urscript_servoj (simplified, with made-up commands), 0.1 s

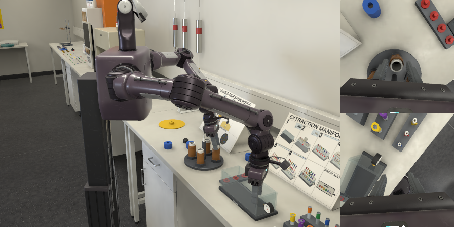R joints 98 40 -125 76 -62 13 -31, 556 -303 142, 0 0 -100, -37 -93 0, 53. L joints 86 56 -118 114 -51 -23 -53, 437 216 102, 24 -6 -97, -24 -97 0, 44. Torso joints 930. Base. Camera 355 -1365 810, -9 94 -32, 100 9 -2
right: servoj([1.7058, 0.6923, -2.1794, 1.3201, -1.0848, 0.2254, -0.5417])
right: rq_move(133)
left: servoj([1.5092, 0.9790, -2.0515, 1.9841, -0.8845, -0.3951, -0.9217])
left: rq_move(152)
set_torso([0.930])
set_base([0.000, 0.000, 0.0000])

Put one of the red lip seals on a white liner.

left: servoj([1.5121, 0.9798, -2.0498, 1.9847, -0.8891, -0.3917, -0.9202])
left: rq_move(175)
